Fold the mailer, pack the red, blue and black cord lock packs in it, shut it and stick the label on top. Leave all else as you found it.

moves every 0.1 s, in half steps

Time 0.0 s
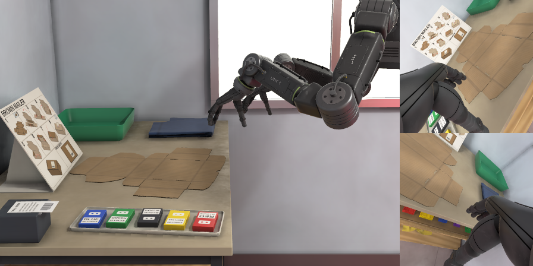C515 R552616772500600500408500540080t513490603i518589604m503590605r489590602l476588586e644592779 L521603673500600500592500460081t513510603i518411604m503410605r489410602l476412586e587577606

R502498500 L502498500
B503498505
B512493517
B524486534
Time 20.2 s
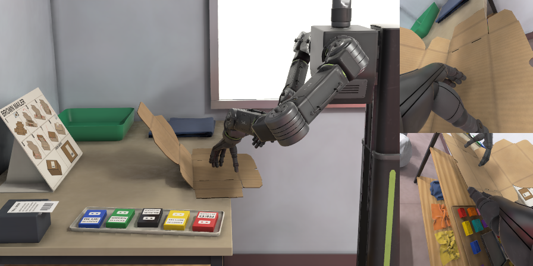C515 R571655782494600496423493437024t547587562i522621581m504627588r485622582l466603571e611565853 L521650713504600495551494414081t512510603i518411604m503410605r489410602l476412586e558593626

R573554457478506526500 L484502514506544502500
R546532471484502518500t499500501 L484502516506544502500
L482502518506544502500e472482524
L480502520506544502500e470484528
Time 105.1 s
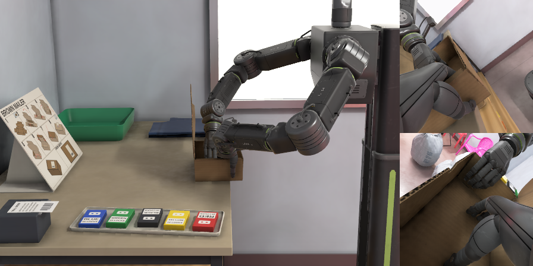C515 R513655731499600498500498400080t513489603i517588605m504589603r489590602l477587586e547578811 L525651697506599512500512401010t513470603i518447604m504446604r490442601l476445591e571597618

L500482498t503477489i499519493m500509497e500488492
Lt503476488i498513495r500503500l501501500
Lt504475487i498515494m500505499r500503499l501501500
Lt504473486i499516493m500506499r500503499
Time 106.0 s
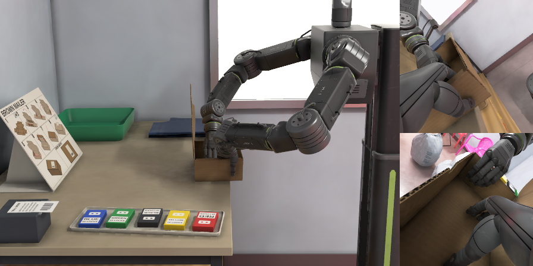C515 R513655731499600498499498400080t513489603i517587605m504589603r489590602l477587586e547578811 L525650697506599514501514401004t512467603i518452605m504451604r490449601l477447591e571596617

L498514504496502488500t503476489i499515494m500507497r500501500
L498526504496502484500t502481492i498512495m500505498r500500501
L498534504t502484494i498510496m500504498
L498540502t501486495i498508497m500503499
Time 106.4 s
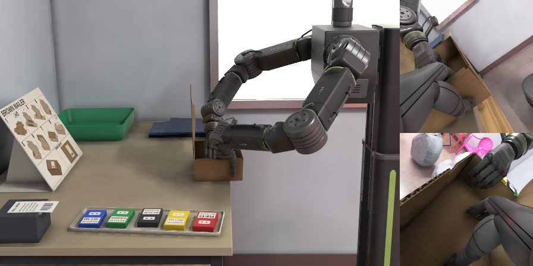C515 R513655731499600498499498400080t512489603i517587605m503589603r489590602l477587586e547578811 L525651697513598513501513401004t513468603i517452605m504451604r490449601l477448591e569597619

L500544502t501486495i500508497m500502500
L502540502t501487495i500507497
Lt500488496i500506498
L502534502m500501500
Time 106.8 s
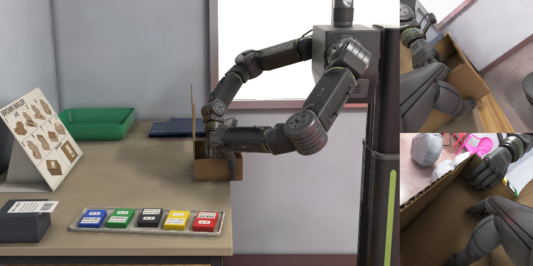C515 R514655731499600498499498400080t511489603i517588605m503589603r489590602l477587586e547578811 L524654697511599513500513401005t514469603i518452605m504451604r490449602l476448591e569598620

Lt500489497
Li500505498l501499500
hold
R500514504 L504530500t500485494i499507497m500502499r500501500
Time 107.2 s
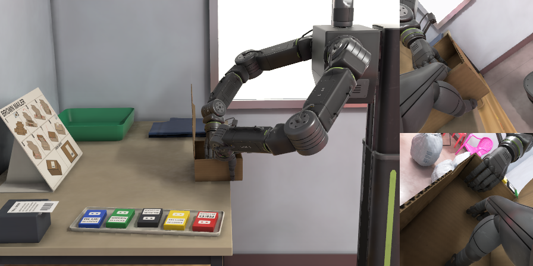C515 R514655731499600498499498400080t511489603i517588605m503589603r489590602l477587586e547578811 L524654697510599513500513401005t515470604i518452604m504451604r490449602l476448591e569598620

R504482506 L504522500496502494500t502472485i499514494m500506497r500502499l501500500
R508444510 L504512502492504496500t505460473i499521489m500510495r500505498l501501500
R512408520500502498500e505434540 L504504502490506498500i499522489
R516390532498504500500t500499500i500501499e513426550 L506496502490506500500r500503499l501501500
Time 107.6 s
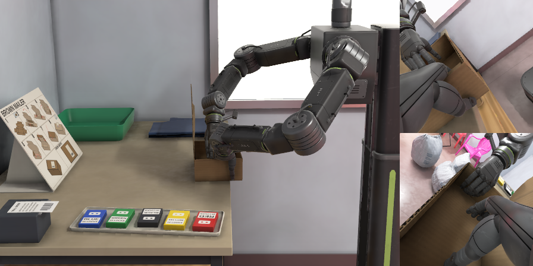C515 R515645733500600498499498400080t513490603i517588605m503589605r489590602l477587586e547573814 L524654697509599509498510400003t515467603i517451605m503451604r490451601l476449591e569598620

R519392546496506500500 L506494504i499523488l501501500
R523400558496510498500 L500494500496504500500i499524487m501511494l501501500
R533424576498516498500 L480496484498504500500r500503499
R541450595498522498500 L456500467498504500500
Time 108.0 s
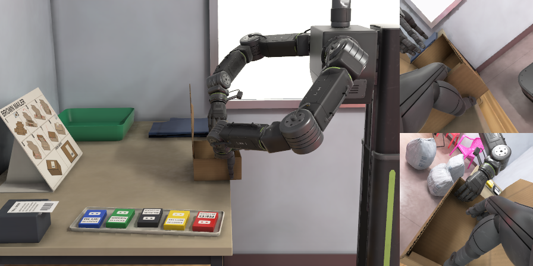C515 R518629744499600497492497400080t513489603i517585605m503589605r489590602l477587586e554562826 L522653696509599507495507400003t515466603i518451605m503451604r490451601l477450591e568597620

R545470607500528498500e589470587 L439500457498506500500
R545478611500530498500 L431500453500506500500
R545480611500530498500 L431500453500506500500
R547480609500530500500t500502501i501500500m500497500r500497500l500498501 L429500451500506500500
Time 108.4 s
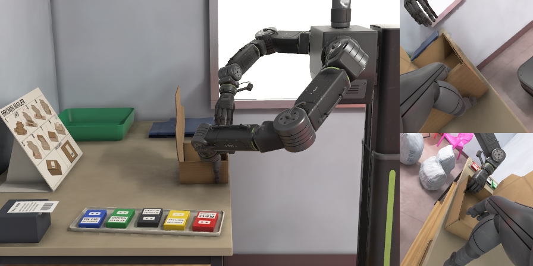C515 R525625762499600496475496403080t513489603i517585605m503589605r489590602l477587586e570558841 L511653688510599507491508401003t515466603i518451605m503451604r489451601l477450591e564596623

R543480609500534500500t500508501i500494500m500491500r500492500l500493504 L431500453
R539480609500538500500t500511501i500492500m500488500r500488500l500496502 L431498453498506502500e454480535
R535480608500540498500t500511501m500495500r500495500l500496502 L431500451498506502500e448468535
R533478608500542498500m500495500r500495500l500497501 L431500451498506502500e441460541
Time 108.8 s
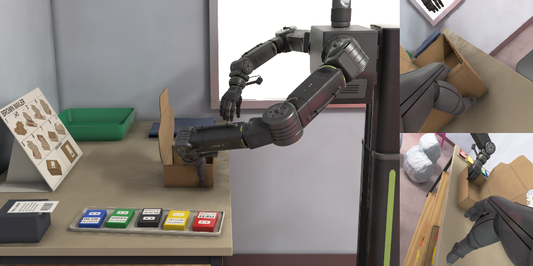C515 R532622781498600496454496411064t513501606i517577606m503579605r489580602l477581589e592557850 L498653680510599507487508401003t515466603i518451605m503451604r489451601l477450591e556594629

R531480608500542500500t500499500m500498500 L429500451498506500500e437460557
R531480608500542500500t500514501i500490500m500492500 L433498453e437462567
R531480608498542500500t500499499i501500500m500499500 L452500467498504502500e453472555
R531480602498538500500 L476504482t503471483i498519491m501508496l500501500e474484534
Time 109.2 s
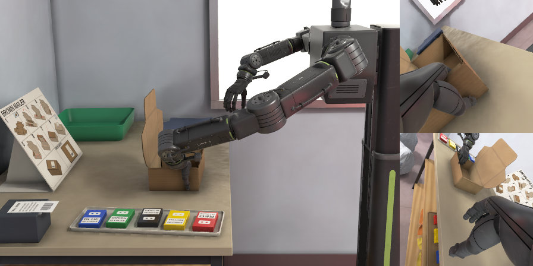C515 R536618799497600496433494426055t513506606i518573606m503575605r489577602l477578590e613558853 L488653673510599507485508402003t515466603i518451605m503451604r489451601l477450591e546587638

R523486572500528500500 L494506494498500502500t500489496i499507498m500503499r500501500
R514492536t500502500i500497500m500499500 Lt500501500i500499500m500499500r500499500l500499500
Rt500500499i499500500m500501500 Lt500501500m500499500r500498500l500498500
Rt500500499 Lt500501500i500498500m500498500r500498500l500497500
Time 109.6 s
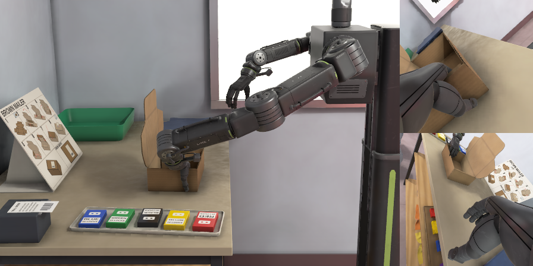C515 R538617806496600496427494432059t513503605i518575606m503576605r489577602l477578590e623559852 L487654673510599506485507401007t516469604i519449605m503450605r489450601l477449591e545587640

Rt500498499 Lt500501500i500498500m500498500r500497500l500496500
Rt500499500 Lt499507500i500495500m500494500r500494500l500494500
Lt498512500i500492500m500492500r500492501l500492500
Lt498509501i499494500m500494501r500494501
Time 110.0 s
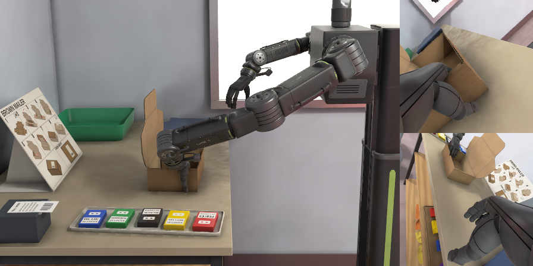C515 R538617806496600496427495432062t513502604i517576606m503577605r489577602l477578590e623559852 L487654673509599506485507401022t514477604i518443605m503443605r489443602l477442591e545587639

Li499497500
L502496498t499503500i499499500m500498500r500498500l500498500
L502470498504496500500t499507500i500494500m501493500r500493500l500493500
L500440498508490500500t499512500i500488500m501487500r500488500l500488500e511470458
